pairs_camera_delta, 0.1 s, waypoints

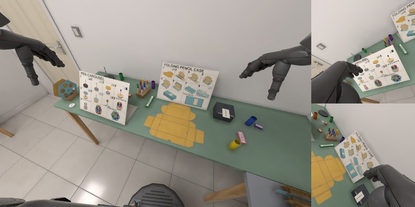R 335 -63 375, 0 69 72, -17 -71 68, 96, tips 15 -12 123, 21 106 124, 4 106 125, -13 107 122, -28 104 102. L -370 -109 389, 0 70 72, -9 71 -69, 96, tips 15 12 123, 21 -106 124, 4 -106 125, -13 -107 122, -28 -104 102. Base. Head 5 46. Camera 686, 0 -69 -72

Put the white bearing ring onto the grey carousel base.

R: position x=+0 y=+0 z=+1 rotation rx=+0.4 ry=-0.2 rz=-0.2 thumb thumb_x=+0 thumb_y=+0 thumb_z=+0 ring ring_x=+0 ring_y=+0 ring_z=+0 | L: position x=+0 y=+0 z=+0 rotation rx=+0.2 ry=-0.1 rz=+0.1 grip=-3 index index_x=-3 index_y=+0 index_z=+0 middle middle_x=+0 middle_y=+26 middle_z=-5 ring ring_x=+0 ring_y=+16 ring_z=+0 little little_x=+1 little_y=+8 little_z=+3 | head pan=+0.0 tilt=-0.7
